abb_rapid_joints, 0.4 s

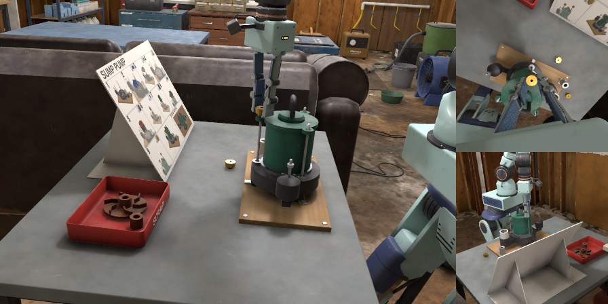R joints -24 25 -61 116 27 55 -81, 397 -189 198, 0 0 -100, 49 -87 0, 25. Torso joints 373. Base. Camera 572 711 481, -10 -91 -40, -99 9 5
MoveAbsJ [-23.5,25.1,-61.1,115.7,27.2,54.6,-81.2], vmax, fine, tool0;
g_MoveTo 24.9;
Set_torso [373.2];
Set_base [0.0,0.0,0.0];

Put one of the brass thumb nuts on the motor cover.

MoveAbsJ [-31.4,33.3,-74.0,115.9,38.1,59.6,-34.6], vmax, fine, tool0;
g_MoveTo 14.9;
Set_base [-0.1,0.0,0.0];
